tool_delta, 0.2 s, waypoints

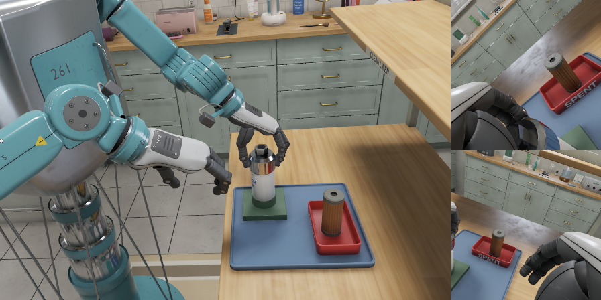R -78 344 481, 7 91 40, 99 0 -16, 55, tips 15 12 124, 21 82 125, 4 82 125. L 42 440 678, 0 100 0, -100 0 -3, 50, tips 16 -14 124, 21 -79 125, 4 -79 126. Base. Camera 1378, -5 51 86, 100 9 0

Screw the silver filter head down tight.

R500500500500500500501t500500500i500500500m500500500 L500501500500500559485t500481497i499513498m501509498 B500500500
